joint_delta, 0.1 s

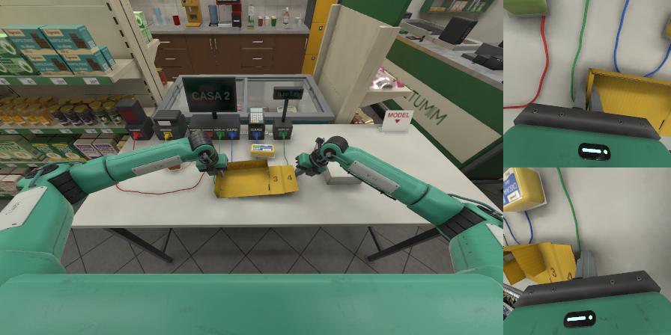R joints 46 49 -57 106 -107 69 48, 578 -190 19, 17 42 -89, 0 -90 -43, 0. L joints 65 40 -80 107 -117 79 67, 573 136 23, 18 -12 -98, 1 -99 13, 6. Torso joints 671. Base. Head 0 50. Camera 133 0 597, 64 0 -77, 0 -100 0

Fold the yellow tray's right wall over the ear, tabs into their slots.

R506497501505501507508500 L506490493497494519506499 B500500500
